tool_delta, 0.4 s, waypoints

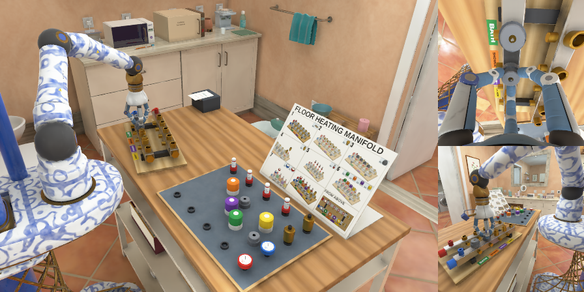R -338 697 1338, -1 100 0, 99 1 -13, 27, tips 0 -22 146, 19 10 146, -19 11 146. Base. Camera 801, 1 52 85, 100 -1 0

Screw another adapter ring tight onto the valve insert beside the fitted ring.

R500501504500500603485t500515493i479493490m517487490 B500500500
